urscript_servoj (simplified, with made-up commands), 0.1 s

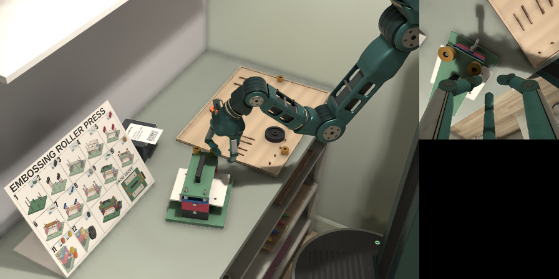R joints -18 24 107 -13 -92 -164, 523 115 143, 0 0 -100, -100 7 0, 33, tips 0 -24 152, 22 13 152, -22 13 152. Torso joints 695. Base. Camera 452 1415 1303, 7 -76 -65, -99 -10 1
servoj([-0.3056, 0.4142, 1.8618, -0.2341, -1.6123, -2.8545])
rq_move(197)
set_thumb([0.000, -0.024, 0.152])
set_index([0.022, 0.013, 0.152])
set_middle([-0.022, 0.013, 0.152])
set_torso([0.695])
set_base([0.000, 0.000, 0.0000])

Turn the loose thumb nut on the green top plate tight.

servoj([-0.2837, 0.4603, 1.7780, -0.2197, -1.5715, -2.8616])
rq_move(195)
set_thumb([0.000, -0.025, 0.152])
set_middle([-0.023, 0.013, 0.152])
set_base([0.000, 0.000, -0.0003])
